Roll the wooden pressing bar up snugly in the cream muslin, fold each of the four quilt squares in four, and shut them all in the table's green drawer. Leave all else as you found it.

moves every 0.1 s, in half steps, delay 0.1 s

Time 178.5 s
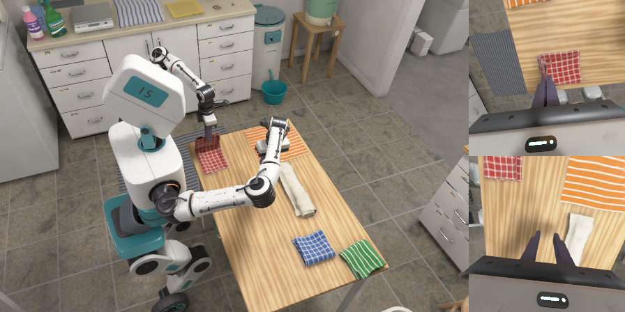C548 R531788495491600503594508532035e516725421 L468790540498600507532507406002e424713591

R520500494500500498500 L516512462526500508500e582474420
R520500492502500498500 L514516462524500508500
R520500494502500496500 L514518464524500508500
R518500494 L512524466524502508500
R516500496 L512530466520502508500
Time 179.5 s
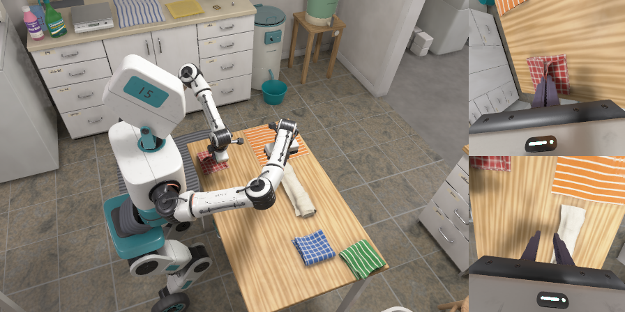C548 R540788492493600504594505532035e516726420 L474800524485589543529546416002e453712557

R500500500
L502500500
L502506496502500500500
L504514490506500502500
L504518486508500502500
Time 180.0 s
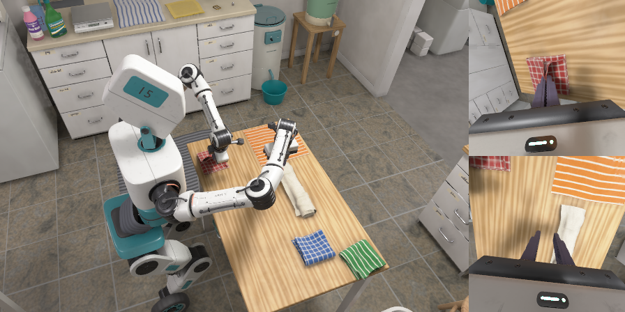C548 R540788492494600504595504532035e516726420 L475801524485589544529546416002e454713555

L506520484506500502500
L506520484506500502500
L504520484508500502500
L504516486506500502500
L504512490504500502500
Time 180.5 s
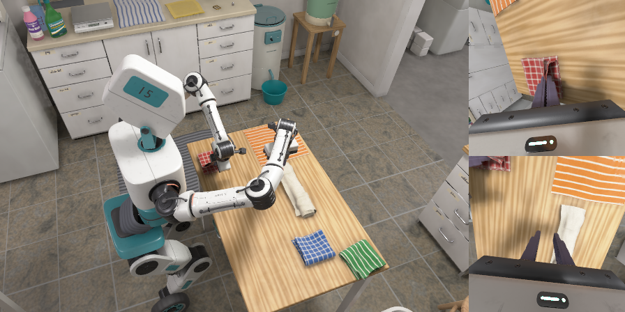C548 R540788492494600504595504532035e516726420 L476806519483585550527553420002e459717547

L502508496
hold
hold
hold
L500498498502500500510
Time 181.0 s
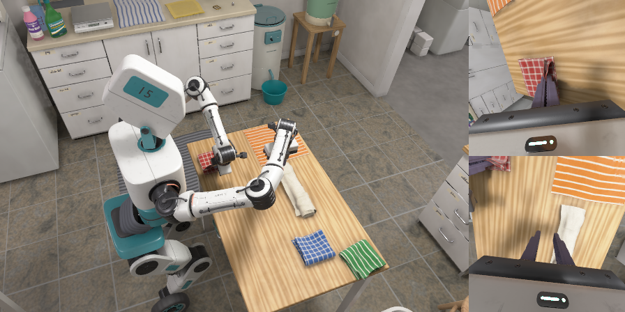C548 R540788492494600504595504532035e516726420 L476808519482584551527554420002e459718545

L502496498502500500513
L502496498
L500498498500500500511
L500498496
L502500494498500500500
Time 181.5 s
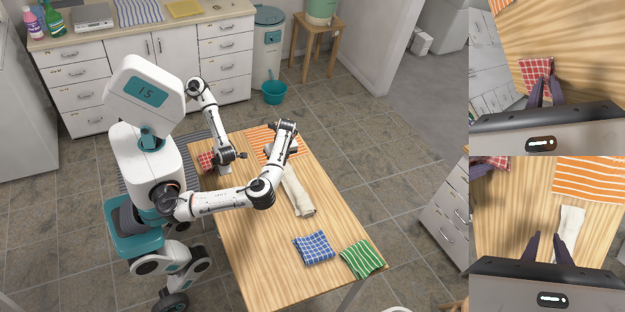C548 R540788492494600504595504532035e516726420 L477807518482584552527555421019e460718544

L504502490
L504502486496500498500e500496494
L506504482494500498500e498496496
L506504480492500498500
L508502478492500498500
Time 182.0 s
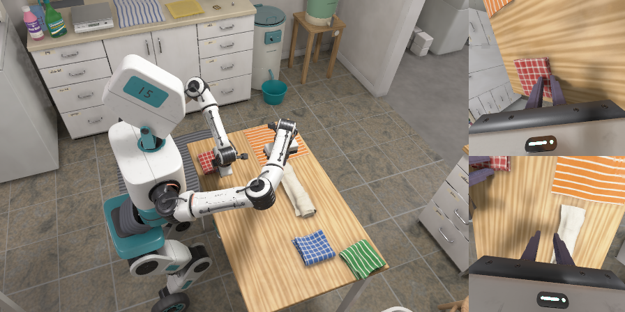C548 R540788492494600504595504532035e516726420 L478808514483586548528551418019e460718543

L508500478492500496500
L508500478492500496500
L508500478492500498500
L506498482490500498500
L504496486488500496503
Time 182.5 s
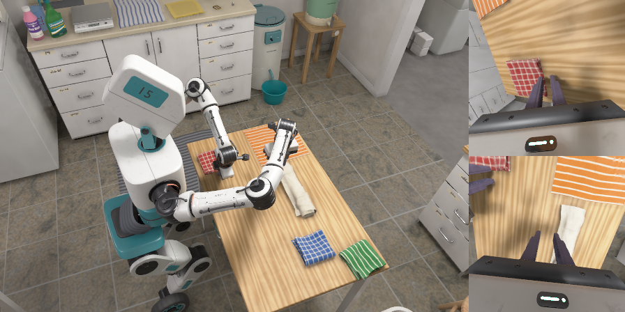C548 R540788492494600504595504532035e516726420 L480808508486590541529543415019e460719544

L506488496486500494500
L508476506484500494507
L512464516480500494500
L514456520478500492504
L516458524478500492500
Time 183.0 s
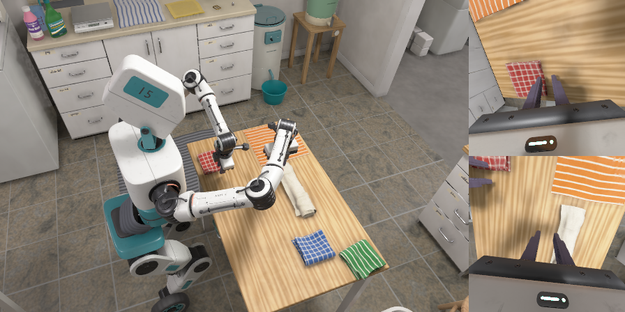C548 R540788492494600504595504532035e516726420 L483800510492596525531526409030e454715557

L518464524482502494500e468488556
L516476528486504498500
L516484530488506498503
L516490534490512498500
L516490540492520500500
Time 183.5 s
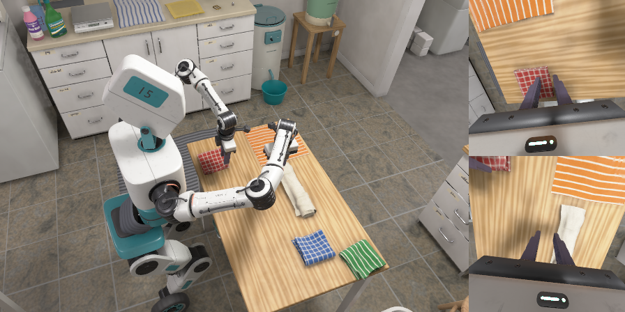C548 R540788492494600504595504532035e516726420 L487794518496599511527512404033e447715571

L516492544492528500500
L518494548492532500500
L518494548494534500500
L518494548494536500503
L516494548494536500500e478512530
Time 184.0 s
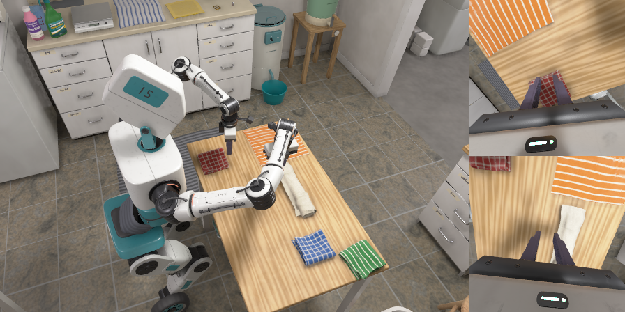C548 R540788492494600504595504532035e516726420 L492792531499600505497505400033e441720582

L514494548494536500500
L514494544496534500500
L512496538496530500500
L510498532498524498500
L508498526498518498500
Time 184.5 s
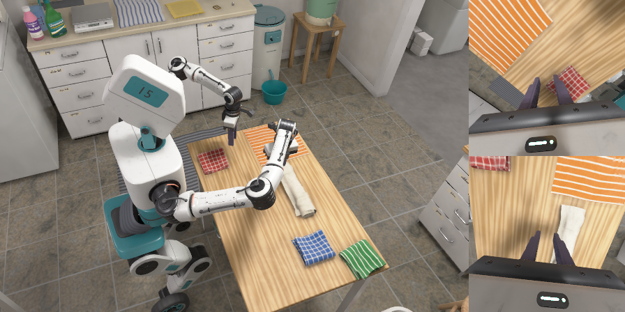C548 R540788492494600504595504532035e516726420 L495790542500600500468500405036e436724588

L504498514498512500500
L502500504500504500500
hold
hold
R496504512 L506502508500508500500
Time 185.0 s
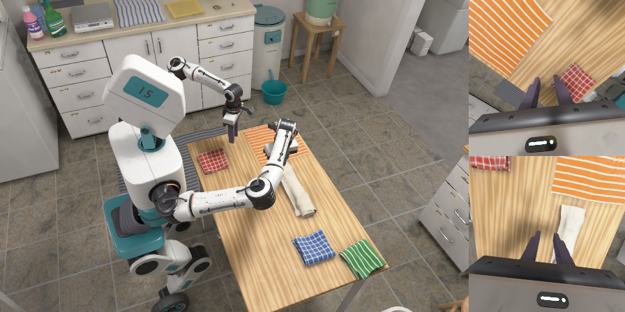C548 R540788492494600504595504532035e516726420 L496790544500600500464500407036e436724589

R494506524 L512506518500518500500
R492508534498500498500 L518508524500526500500
R490510538e498494536 L520508526500530500500
R488510540498500498500 L520510528500532500500
R488510542 L522510532500534500500
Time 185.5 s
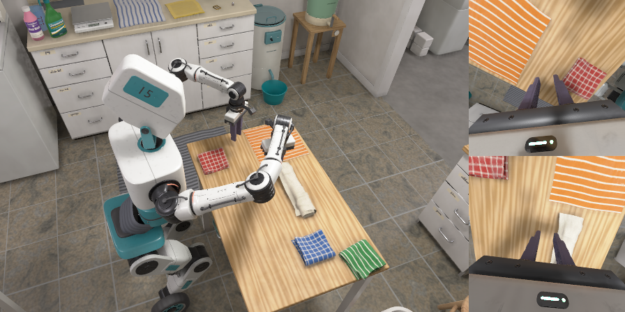C548 R537790501495600502595504532035e516726428 L500792550500600500442499418036e437728590

R488512546500500496500 L524510534500536500500
R488512548500500496500 L524510534500536498500e506506498
R488510548 L524510534502536498500
R486512546498500498500 L524510534502536498500
R488514544498500496500 L524514532500536500500
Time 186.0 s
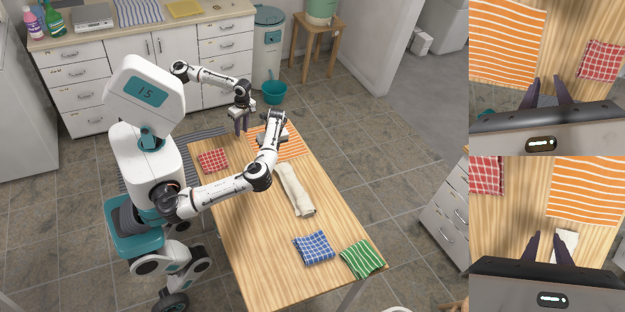C548 R534793513498600501595502532035e514727441 L507795559500600500418500442036e438731589

R488516544 L522514530500532500500
R488516542500500498500e488504540 L522514528500528500500
R488516538e488504538 L520516526500524498500
R490518534500500498500e490508532 L518518524500520498500
R492522530e490508528 L516518522502514500500
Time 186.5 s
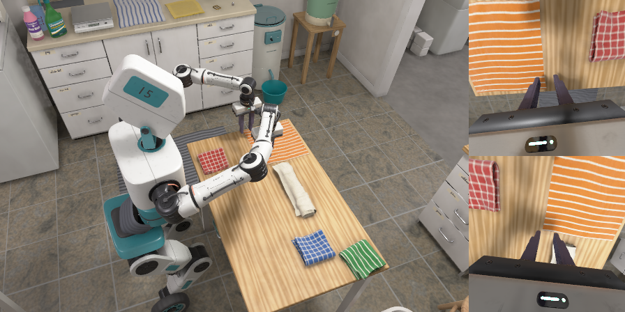C548 R530798524500600500595500532035e511729452 L513799567500600499407500464036e440734589

R494524524e494514524 L512520516502508500500
R494528520e496516518 L510524512
R494536516 L508530512
R496542514 L508536508
R498540508 L504536506
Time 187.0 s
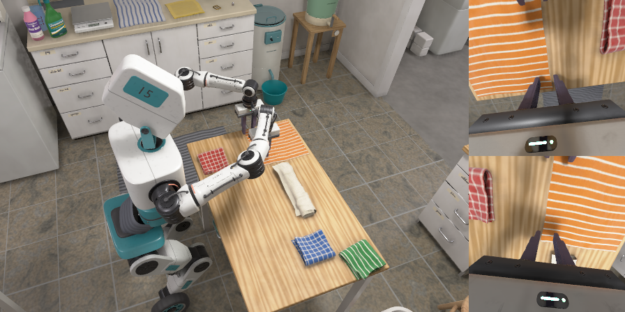C548 R529806530500600500595500532035e510734457 L515807570500600500405500468036e442738588

R498532504 L502530502
R500524500 L500524500
R500518500 L500518500
R500510500
R500502500
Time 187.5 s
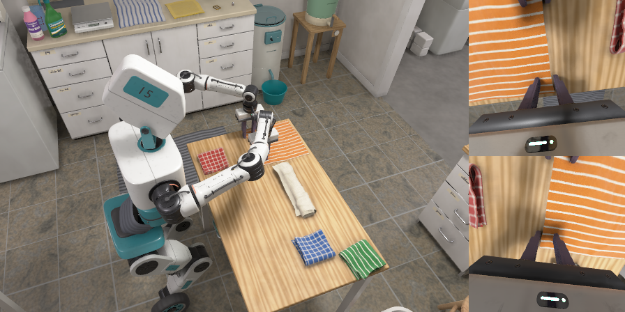C548 R529812530500600500595500532035e511737457 L516812570500600500405500468036e443741588

L500502500
hold
R500502500500500500496 L500502500500500500494
R502502500 L502502500
R502502500500500500490 L502502500500500500488
R502502502 L502502502
R502502502500500502492 L504502502500500500482
hold
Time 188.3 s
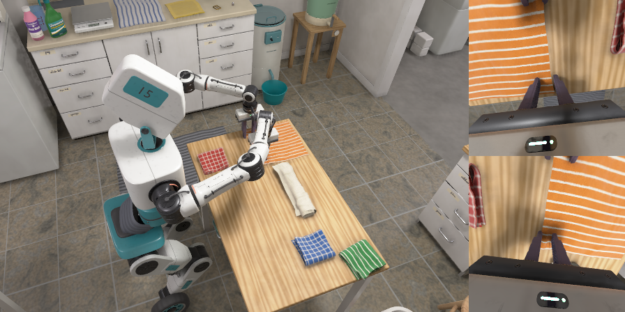C548 R529812530501600500595499532018e510738458 L516812571500600500405501468036e443741588

R502502500500500500494 L504502500500500502476
R504502500
R504502500500500500497 L502502502500500500497
L502502502
R502502502498500500495 L502502502500500500495
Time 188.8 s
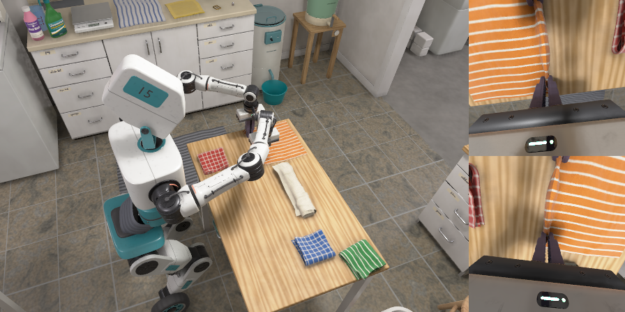C548 R530812530500600501595500532007e510738458 L517812571500600500405500468007e443742587

R504502502 L504502502
hold
R502502500
R502502500 L504502500
hold
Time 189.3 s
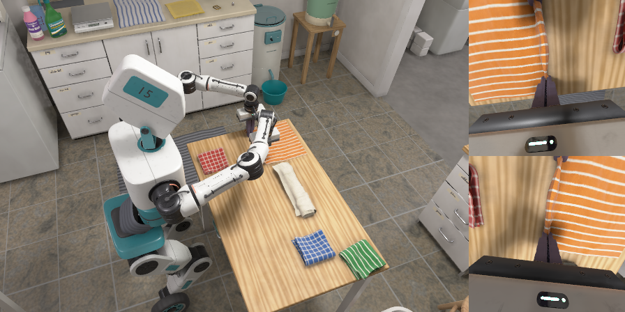C548 R530812531500600500595500532002e510738459 L517812571500600500405500468002e444742587

R502502500
hold
hold
R494498508 L492496508
R486492516 L482490516e480486516
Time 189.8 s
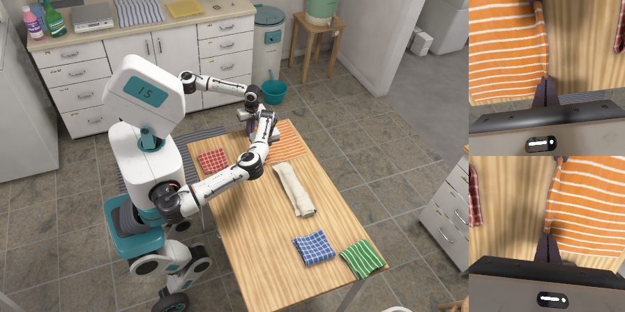C548 R530812531500600500595500532002e510738459 L517812571500600500405500468002e443742587

R478488518 L476488518
R476486518 L474488516
R474492516 L472492516
R470496514 L468494516
R466496510 L466496512
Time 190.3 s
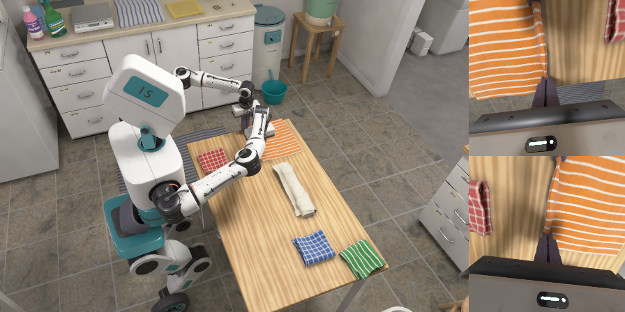C548 R523810536500600500595500532002e508737463 L509810576500600500405500468002e436739593

R464494506e496484498 L464496506
R462492496 L462492498
R462486490 L462486490
R458478486500500502500 L458476486
R456470484 L454470484
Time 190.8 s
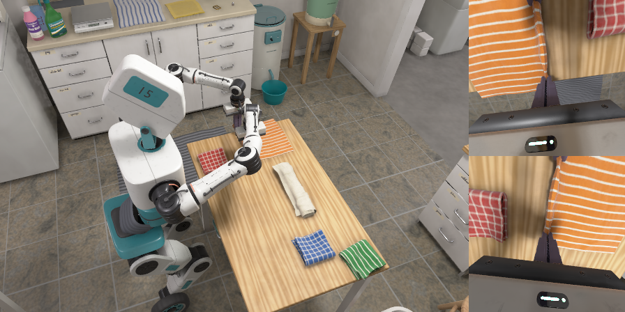C548 R513807535500600500595500532002e508732460 L499806575500600500405501468002e427738599

R454462484 L454464484e464478514
R456460484 L456460486
R460458486e496468486 L460458488
R466458488e494470490 L466458488
R472456490e492472492 L472456490
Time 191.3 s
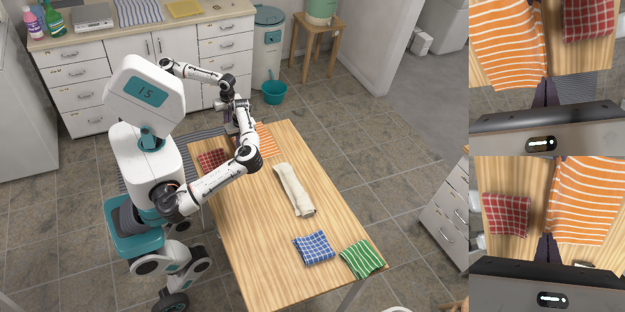C548 R502795531500600500595500532002e508724456 L488796571501600500405501468002e419732602

R476452490e492472492 L476452492
R480444492e490470492 L478444494
R480442494 L480442494
R482444494 L484444494
R486450494 L486450496
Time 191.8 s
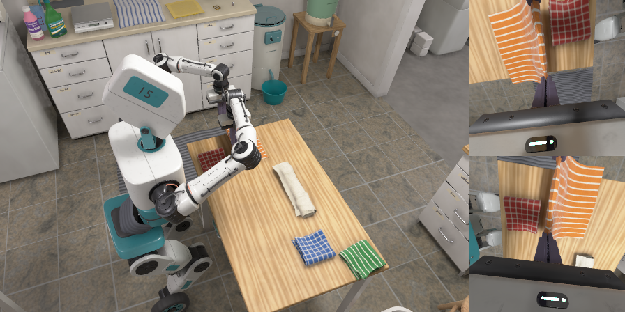C548 R496781529500600500595500532002e505717454 L482781569500600500405500468002e415727601

R490462496 L490462496
R494476498 L494476498
R500498500500500502500 L498498500498500504500
R504518502500500506500 L504516502498500506500
R510536502500500508500 L510534504498500508500
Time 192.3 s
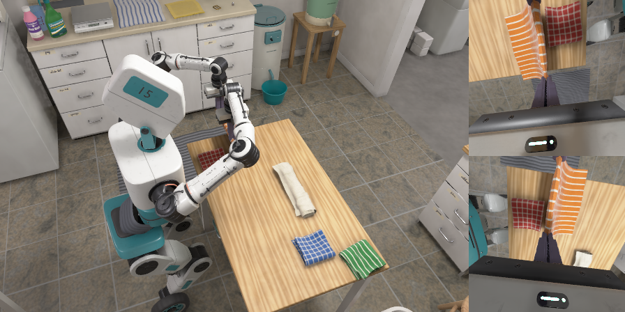C548 R495777528498600500595502532002e504716454 L481777569498600499405498468002e416726601

R514544504500500512500e514526498 L512544504498500510500
R516542506502500514500 L514544506496500510500
R518538506502500514500 L518538506496500512500
R520534506500500516500 L522534508496500514500e538508484
R526530508500502518500 L526530508494500516500
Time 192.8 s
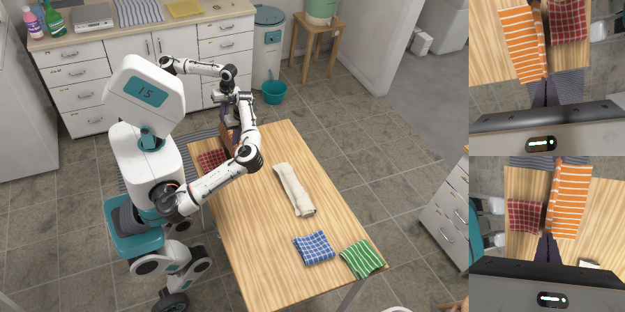C548 R499787530485599501594514532002e508724454 L485788570486599495406486468002e424730598

R528528510500502518500 L528528510494500516500
R526530508500500518500 L526530510496500516500
R526532508500500516500 L526532510496500514500
R526534508500502514500 L526534508496500514500
R522532508500502512500 L522534508498500512500
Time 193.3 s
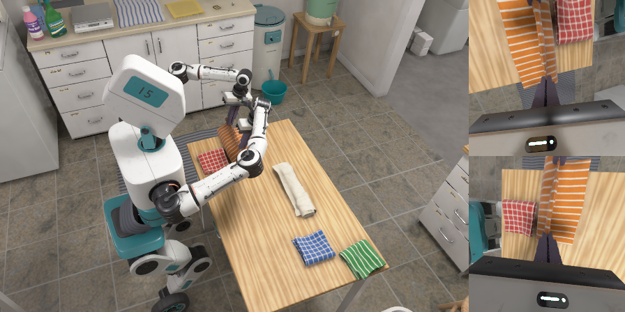C548 R506796532469595501590530531002e509735459 L493796573472595490410470469002e438735591

R518528506498502510500 L518528508498500508500
R510514504500500506500 L510514504
L504504502500500502500
R502500498 L500500500
R502500498
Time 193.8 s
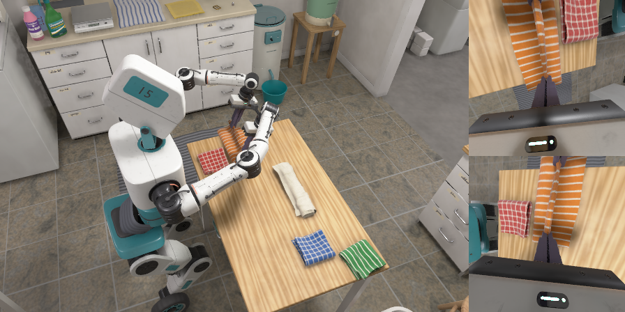C548 R509800533464593501589534531002e509739462 L495800574467594489411465470002e442737588

hold
hold
hold
R506508502 L504508504
R512516506500502502500 L510516506
R516524506502502504500 L514524506500500502500
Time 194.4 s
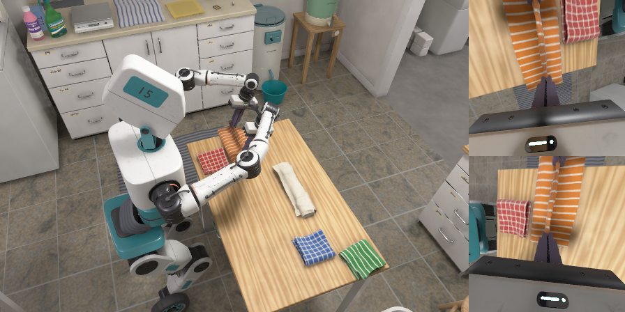C548 R510801534463593501589535530002e508741463 L496801574468594488411466470002e443738587

R516526506502502504500 L514524506500500504500
R518524508502502504500 L512524506
R516522508 L512524508500502502500
R514520506502500502500 L512522508
R512518504502500502500 L510518506500500502500
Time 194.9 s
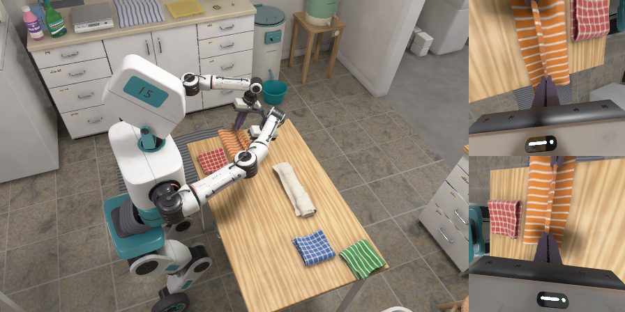C548 R514808536460592504588537530002e506746467 L500808576465593488412463471002e448743583

R508510502
hold
hold
R502500500500502498510 L502500502500500500510
R504498500502502498515 L504498502500500500515
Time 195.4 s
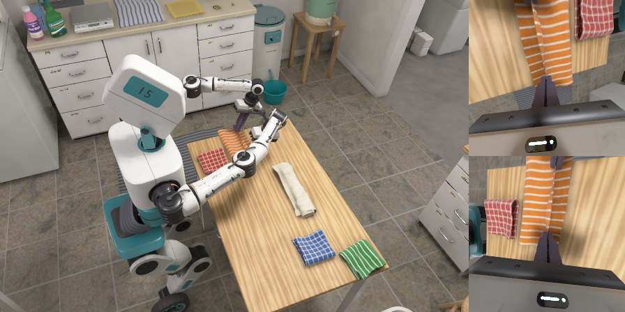C548 R515809536460591504588537530002e505747468 L501809576465593488412463470002e449744581

R504496500 L504498500500500498500
R506496502500500500511 L504498502502500498516
R506500504500498498500 L506500502502500498500
R508502504502498496500 L510500502502500496500
R514502504502500492500 L516502504502500492500
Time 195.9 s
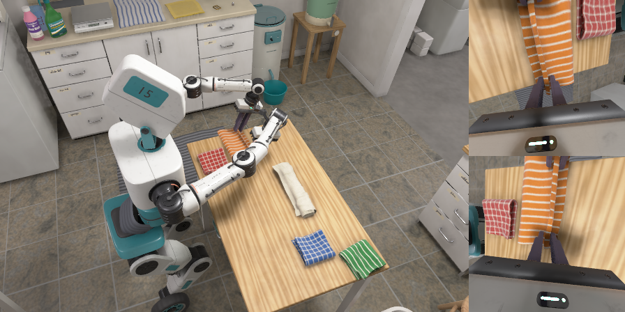C548 R517809537462592505588535531018e505746468 L502809577467594489411465470018e450743581

R520502506502500490500 L518504506502500490500e500492502
R522504508504500490500e500490498 L520504508502500490500
R522504508504500490500 L524502508504500490500
R524502508504500488500 L526500508504500488500
R526500510504500488500 L526500508504500486500
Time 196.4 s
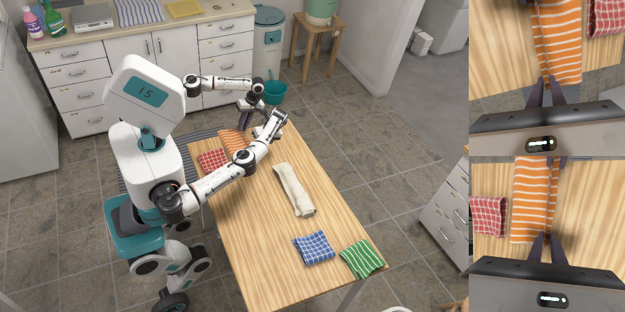C548 R523809539471595508591526532018e505745468 L508809579476597492408474469018e449742581

R524498508504500488500 L522498510504500488500
R518498506504500488500 L518498506504500490500
R514496496504502490500 L510496504502498490500
R508492486502504492504 L500494506500494492504
R506484472498508492500 L494490510498488492500
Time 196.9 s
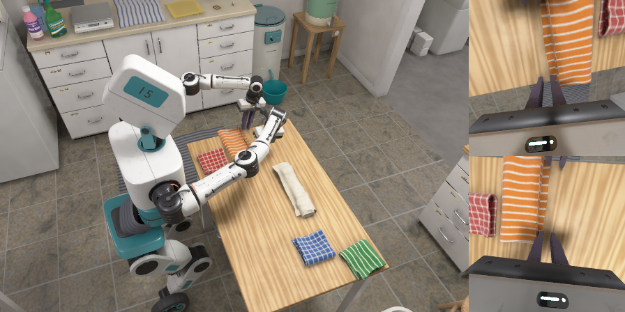C548 R527808538480597511594515531018e508742463 L512809581485599494407484467018e446741584

R508478456496512492509 L490484514496482494509
R510472442496516492500 L486478518494474494500
R512466432496520494512e524460428 L482476520490470494514
R514462426494520494500e516456426 L480474524488468494500
R514462420492522494505e512464428 L480474526488468496506
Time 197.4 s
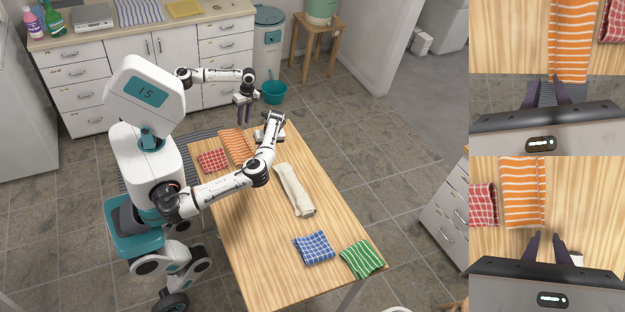C548 R531800523490599510598509515033e515732444 L508803586494599485417487446032e437739593

R516462420494522496500e506464428 L480474524486468498500
R516462422494522496504e502468432 L480474524486468500504
R514464426494520496500e500474440 L482474524486470500500
R512468434494518496503 L484478522488474500503
R510474446494516496500 L486482518490478500500
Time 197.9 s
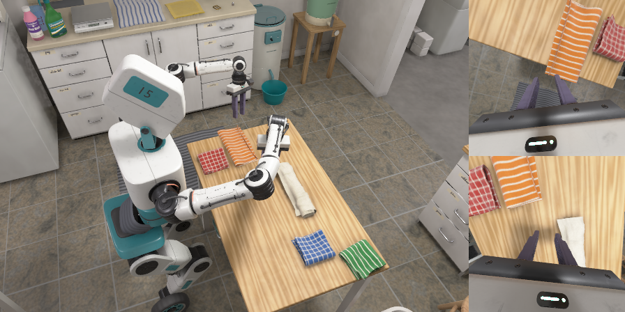C548 R535791502496600507600504495045e515724426 L503796592502596472435480427045e428738598

R508480458496512496500 L490486512492482500500
R506490476 L494492508
hold
R500500500
hold
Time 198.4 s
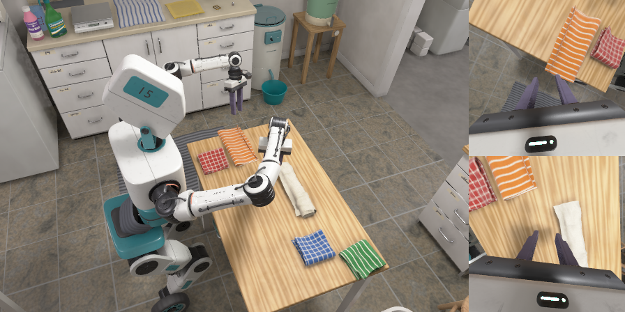C548 R536788496499600505599502489045e515723421 L501794594504595469441477423045e425738600

R500500498500502500500 L500502500498498502500
R508500480500508500500 L496504498494492502500
R518502460498516502500 L492508496490486500503
R522502444498522502500e496498460 L490510496486480500500
R524502438498524500500e492494452 L490512496484476502500
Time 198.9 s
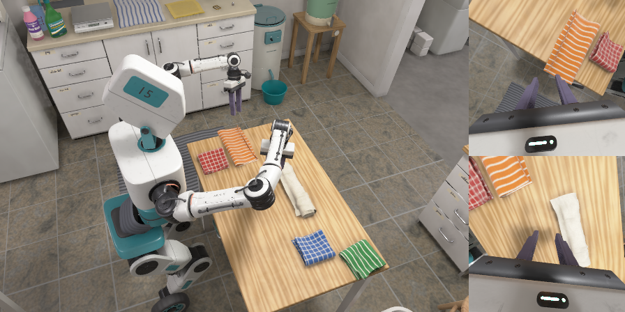C548 R539788489498600504598503479045e514723415 L500796594507593463449471419047e423740602

R528500434498526500500 L488514494482474504500
R530502428498528500503 L488514496480474504500e472512512
R532502424498530500500 L486516496480474504500
R532502420496530500500 L486514494478474506503
R532502420496530500500 L484516494476472508500
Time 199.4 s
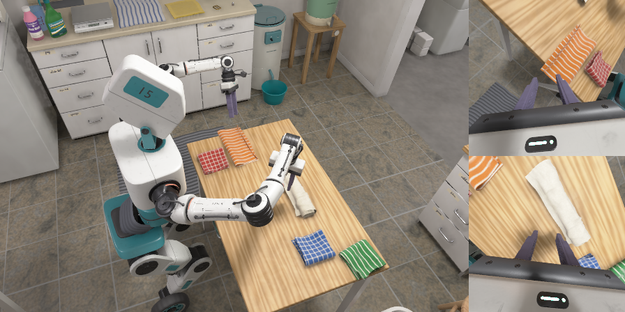C548 R547788469499600503589502454048e512725401 L496799592514585449471454416051e415745605

R534502420498532500500e486506454 L486516496476472508500
R534502418498532500500e484504456 L486516494476474508500
R534502418496532500500e484506460 L486516494476478510500
R532504422496530500500e488512466 L486518496476478510500
R530504426498530500503e488510468 L488518496478480510503
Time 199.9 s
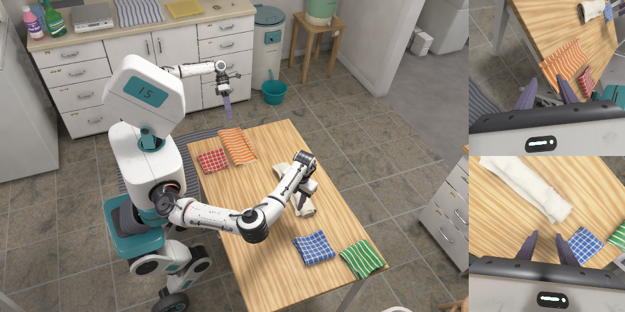C548 R556789447500600501571501430048e508727389 L493804591521573435496434425051e409750607

R528502430498528500500e488510472 L488516494480482510500
R528502434498526500500e488504478 L490514496480484510500
R526504440498524500500 L490514498482488508500
R524504448498522500500 L494514496486490506500
R520506454498520500500 L496512494490492506500
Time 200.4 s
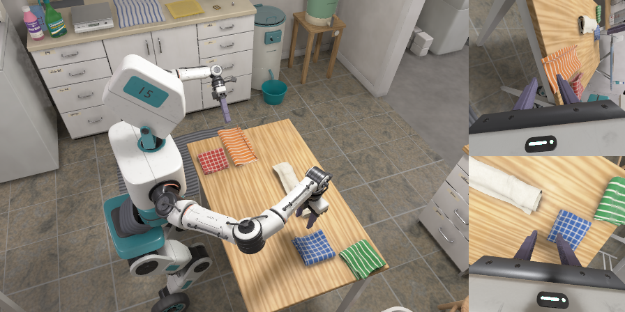C548 R563790430499600500552501415051e505729383 L490808590525563426511422438051e406755608

R518506460500518498500 L500512490492494506500
R516508466500516498500 L504512480494496504500
R514510470500516500500 L508512468494496502500
R514510472498514500500 L510510462494496502500
R514510474498512500500 L510508462494498502500
